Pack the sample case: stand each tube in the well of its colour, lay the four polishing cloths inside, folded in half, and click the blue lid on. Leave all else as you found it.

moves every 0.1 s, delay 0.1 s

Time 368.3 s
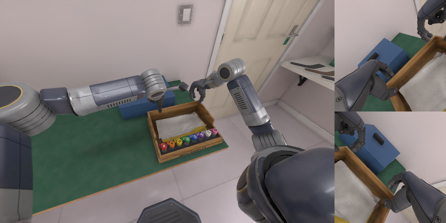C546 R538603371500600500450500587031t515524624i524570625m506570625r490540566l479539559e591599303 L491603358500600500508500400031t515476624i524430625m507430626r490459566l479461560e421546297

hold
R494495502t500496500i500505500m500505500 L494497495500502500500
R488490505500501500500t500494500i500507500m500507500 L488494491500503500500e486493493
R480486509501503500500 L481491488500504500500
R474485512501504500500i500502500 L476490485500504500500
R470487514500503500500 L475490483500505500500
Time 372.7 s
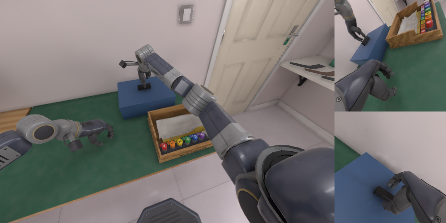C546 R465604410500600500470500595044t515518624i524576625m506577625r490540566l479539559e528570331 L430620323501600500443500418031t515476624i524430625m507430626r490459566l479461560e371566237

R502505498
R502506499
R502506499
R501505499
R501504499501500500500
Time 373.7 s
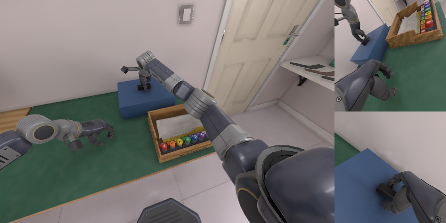C546 R466610410500600501470500595044t515518624i524576625m506577625r490540566l479539559e530574330 L430620323501600500443500418031t515476624i524430625m507430626r490459566l479461560e371566237

hold
Rt500505500i500495500m500496500
hold
Rt500505500i500495500m500496500
Rt500504500i500495500m500496500
Rt500503500i500495500m500496500
Rt500503500i500495500m500496500
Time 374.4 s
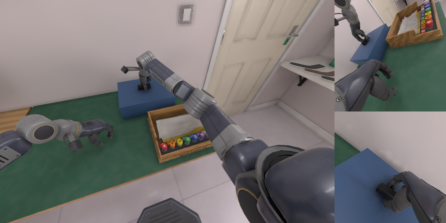C546 R466610410500600500470500595032t515524624i524570625m506571625r490540566l479539559e530574330 L430620323501600500443500418031t515476624i524430625m507430626r490459566l479461560e371566238

Rt500503500i500495500m500496500
Rt500504500i500495500m500496500
Rt500504500i500495500m500496500
Rt500504500i500499500m500496500
Rt500499500m500496500
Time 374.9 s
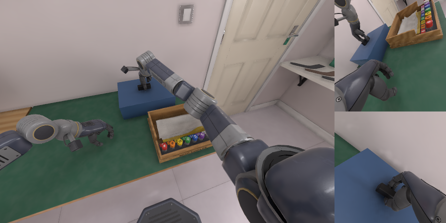C546 R466609410500600500470500595021t515528624i524563626m506565625r490540566l479539559e530573330 L430620323501600500443500418031t515476624i524430625m507430626r490459566l479461560e371566237

R501500498m500496500
Rt500507498i499495498m500498499
Rt502520494i499489496m500493496r500500498l500500498
Rt503530489i498484495m499487494r500500497
Rt503531487i497483494m499486493r500500497l501500497
Rr500500497
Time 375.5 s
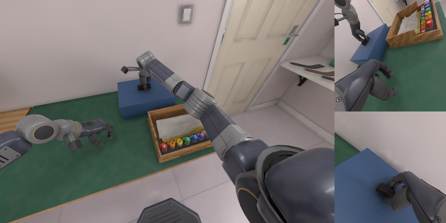C546 R466610409500600501470500595017t515531624i524562625m506562625r490540564l478539558e530574330 L430620323501600500443500418031t515476624i524430625m507430626r490459566l479461560e371566237

R501499499r500500497l501501498
Rt504530488i498482493r500500497l501501498
Rr500500497l500500498
Rr500500497l500500498
R501497499 L501498499
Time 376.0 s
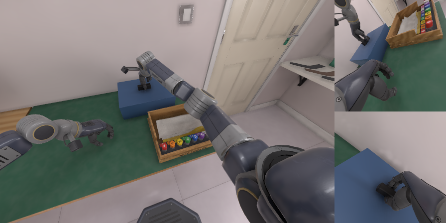C546 R466610409500600500470500595016t515531624i524562625m506562624r490540560l479540554e530574330 L430620323501600500443500418031t515476624i524430625m507430626r490459566l479461560e371566238

R501492499m499486494r500501498l500501498e498490500 L501492499e500492502
R501483499e499481500 L501484499e500483502
R501475499e498476500 L501477499e500478502
R501470498r499501499l500501499e497475500 L501473498e500478502
R501472498e497476500 L501475499e500480502
